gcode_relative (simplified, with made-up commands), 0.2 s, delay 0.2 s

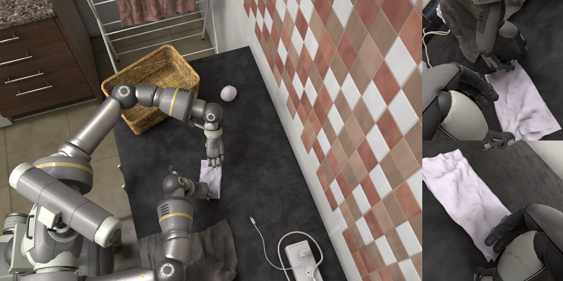R 676 156 14, -9 -1 -100, 99 9 -9, 28, tips 13 19 104, 17 59 105, 3 59 105, -10 60 103, -23 61 92. L 737 270 77, 0 0 -100, 4 100 0, 40, tips 13 -13 104, 18 -66 105, 4 -66 105, -11 -66 102, -23 -68 92. Camera 708 -334 1529, 2 42 -91, 99 -10 -2

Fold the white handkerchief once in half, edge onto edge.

T1 G91 G1 X0.8 Y-0.6 Z13.9 A0.0 B-0.4 C0.3 S28.7
T2 G91 G1 X0.0 Y0.0 Z0.0 A0.0 B0.0 C0.0 S40.3
